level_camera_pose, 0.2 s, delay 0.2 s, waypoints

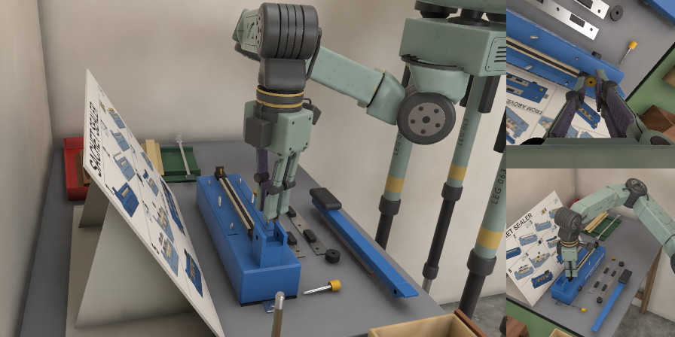R 47 315 606, 0 100 0, 70 0 -71, 14. Base. Camera 1201, 3 40 92, 100 -7 0
R512579402500600500570500429014 B500500500

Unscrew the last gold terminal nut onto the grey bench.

R520579401500600500490500401012
